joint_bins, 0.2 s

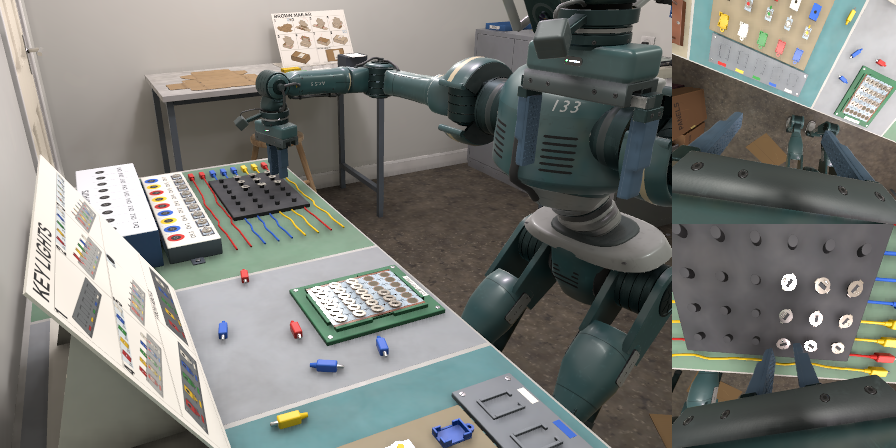R joints 87 92 -83 95 -90 95 -6, 358 -545 44, -1 -1 -100, 16 -99 0, 26. L joints 144 44 -122 75 -56 108 -154, 456 323 307, 0 0 -100, 0 -100 0, 110. Torso joints 252. Base. Camera 950 663 501, -48 -77 -41, -84 54 -3

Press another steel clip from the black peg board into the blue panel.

128 128 128 128 128 128 128 61 128 128 128 128 128 128 128 255 128 128 128 128
